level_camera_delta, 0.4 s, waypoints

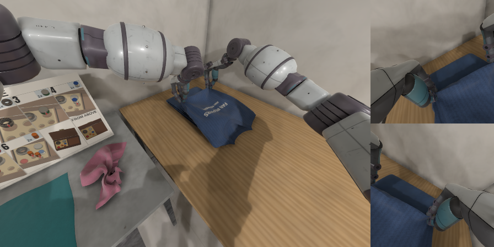R 149 368 726, -4 100 -3, -65 0 76, 0, tips 22 44 153, 32 61 155, 6 58 153. L -19 368 579, 9 99 8, 65 0 -76, 0, tips 21 -44 153, 30 -63 155, 6 -59 154. Base. Head -8 44. Camera 466, 0 69 72, 100 0 0

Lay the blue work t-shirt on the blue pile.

R497506505501500499500t503531488i496480491m500493495 L496506504499500500500t504469488i498520491m501507495 B500500500 E500500
